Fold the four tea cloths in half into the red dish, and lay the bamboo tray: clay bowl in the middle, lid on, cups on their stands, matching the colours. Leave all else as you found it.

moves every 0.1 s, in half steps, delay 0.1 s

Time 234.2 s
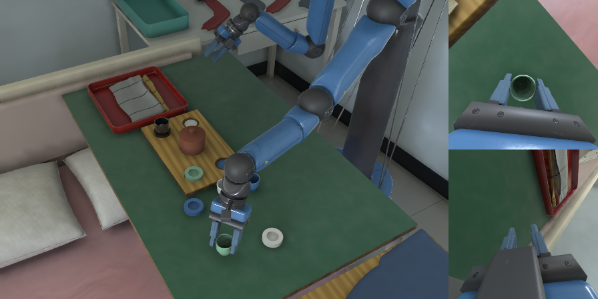C543 R493753665436575483428433481032e598751687 L507761445485593466409500541049e570702523

L495478517
L492478527
L485478542500498500500
L479478555
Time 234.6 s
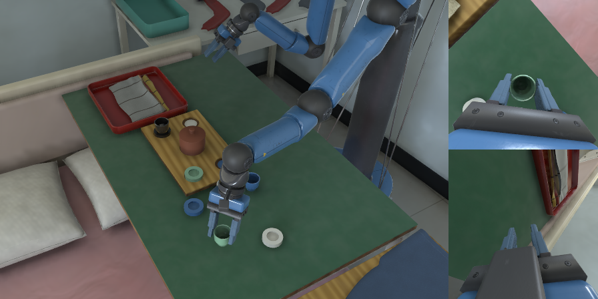C543 R493753665436575483428433481032e598751687 L505756449485593466409500541049e570705526

L475480569
L472482577
L471488581500498500500
L471490581
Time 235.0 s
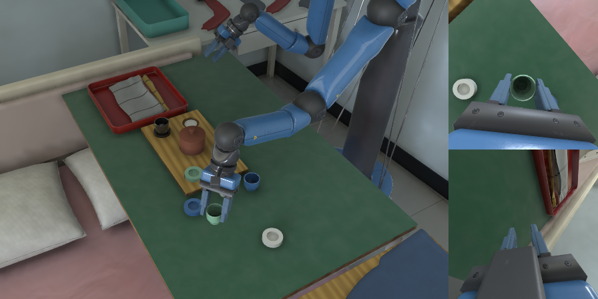C543 R493753665436575483428433481032e598751687 L499752465485593466409500540049e569713534

L473494579
L476498575500498500500
L478500576
L478500576502498500500
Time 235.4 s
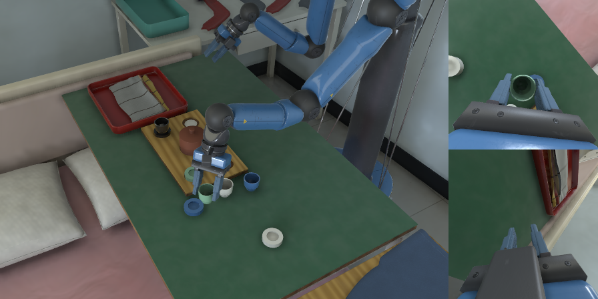C543 R493753665436575483428433481032e598751687 L494751482485592465408500539049e567718543

L478502576
L479502572500498500500
L482500566
L483500560500498498500
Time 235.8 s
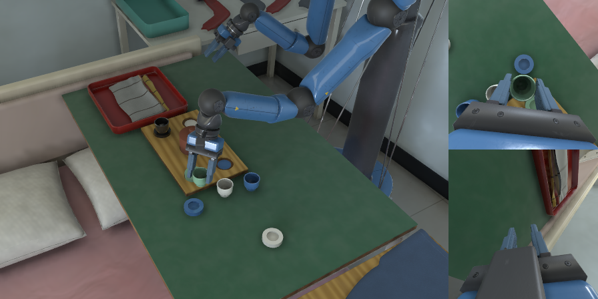C543 R493753665436575483428433481032e598751687 L489751499486593465407500538049e566722552

L484502550
L485504542500498500500
L488510537
L489514531
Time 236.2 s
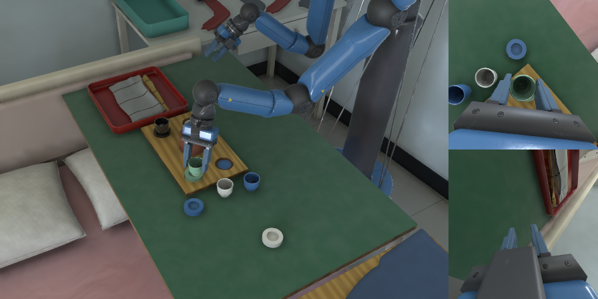C543 R493753665436575483428433481032e598751687 L485752509487593465407500536049e564723557

L490516525
L493516521
L495516517
L496514512
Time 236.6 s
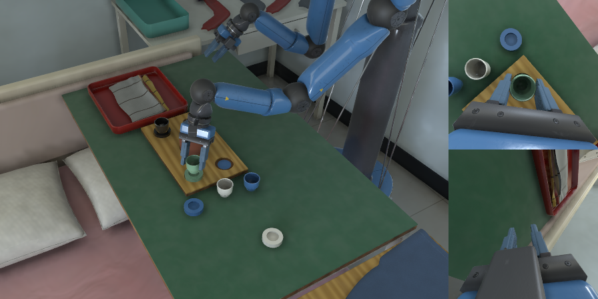C543 R493753665436575483428433481032e598751687 L483756515487593465407500536049e564724561

L497508506
hold
L500498502
hold
hold
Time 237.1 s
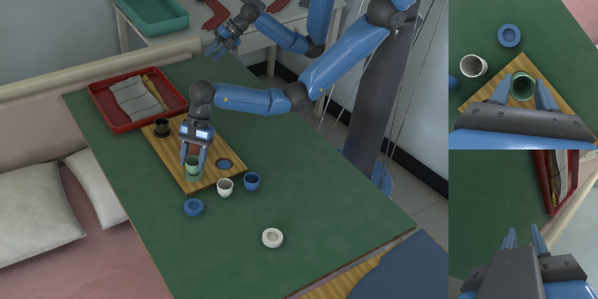C543 R493753665436575483428433481032e598751687 L483757516487593465407500536049e564724561

hold
L500500498
hold
L502502498
L502504500
L502504500
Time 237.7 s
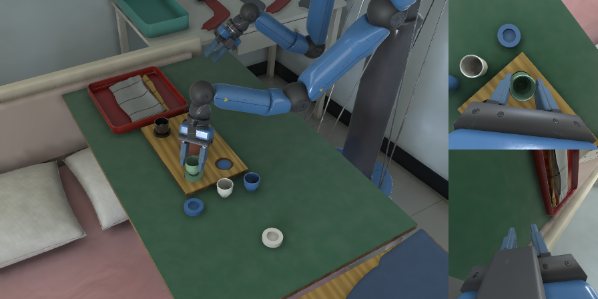C543 R493753665436575483428433481032e598751687 L483758516487593465407500536049e564724561

L500504500
L500506500
L500506500
L502506500
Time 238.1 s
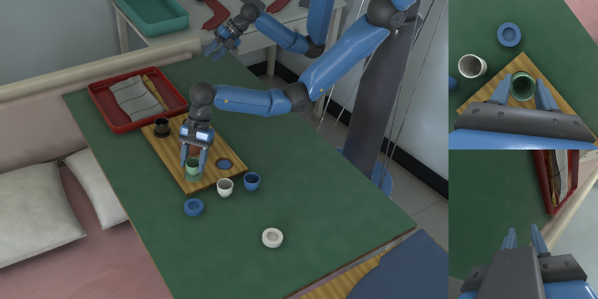C543 R493753665436575483428433481032e598751687 L483759516487593465407500536049e564724561

L502506500
L500506500
L500504500
hold
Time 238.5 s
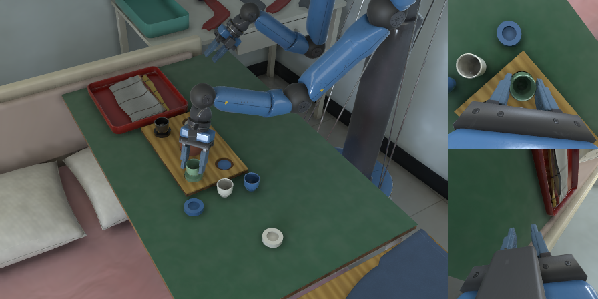C543 R493753665436575483428433481032e598751687 L483760516487593465407500536049e565725562

hold
L500502500500500500519
hold
L500500500
L500498500
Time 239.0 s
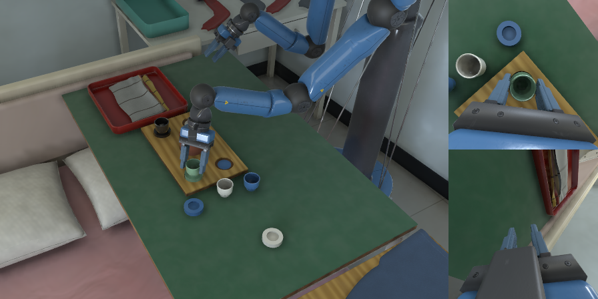C543 R493753665436575483428433481032e598751687 L483761516487593465407500536060e565725562

L500490500
L500484500
L500478500
L500472500
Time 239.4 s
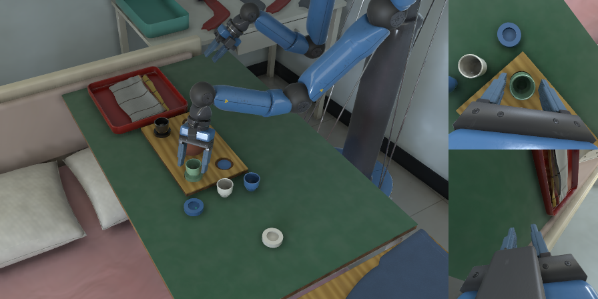C543 R493753665436575483428433481032e598751687 L483758516487593465407500536068e564725561

L500470500
L502472500
L502476500
L500482500
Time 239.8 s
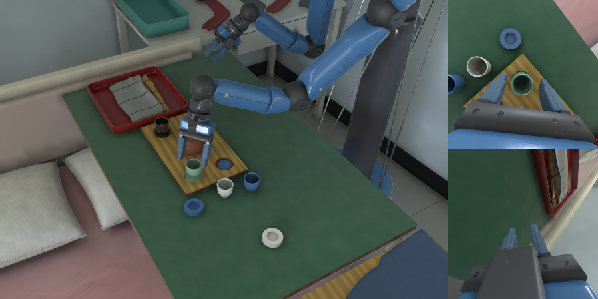C543 R493753665436575483428433481032e598751687 L483752516486593465407500536068e563723561

L500490500
hold
hold
L507498491
